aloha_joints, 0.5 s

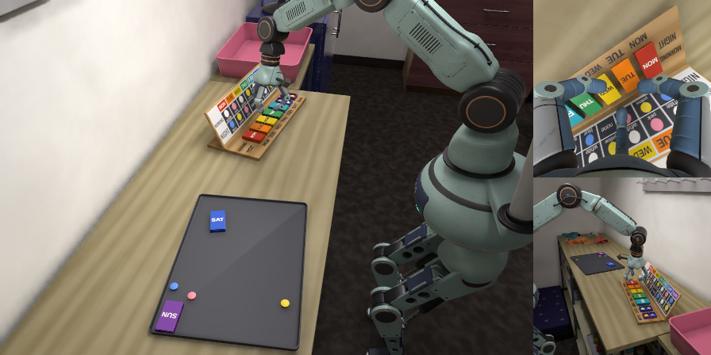R joints 23 44 74 18 58 -52, 555 -187 89, 5 21 -98, 94 31 11, 47, tips 0 -31 133, 27 16 132, -28 15 133. Torso joints 272. Base. Camera 305 907 741, 17 -75 -64, -98 -22 0
[0.405, 0.760, 1.297, 0.318, 1.019, -0.905, 0.33, 0.000, -0.031, 0.133, 0.027, 0.016, 0.132, -0.028, 0.015, 0.133, 0.272, 0.000, 0.000, 0.000]

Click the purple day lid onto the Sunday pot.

[0.208, 0.666, 1.434, 0.314, 0.928, -0.725, 0.33, 0.000, -0.031, 0.132, 0.027, 0.015, 0.132, -0.028, 0.016, 0.133, 0.272, 0.000, 0.000, 0.000]
